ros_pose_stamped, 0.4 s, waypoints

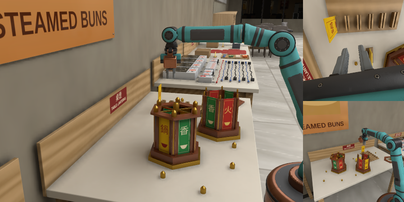R 858 26 224, -1 0 -100, -97 -24 1, 23. Camera 417 1602 580, 32 -90 -29, -94 -33 0
pose: {position: {x: 0.8583, y: 0.0264, z: 0.2238}, orientation: {x: 0.786, y: -0.618, z: -0.005, w: 0.002}}
gripper: {position: 0.0230}

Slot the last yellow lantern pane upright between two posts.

pose: {position: {x: 0.9298, y: 0.0002, z: 0.1948}, orientation: {x: 0.735, y: -0.678, z: 0.000, w: -0.002}}
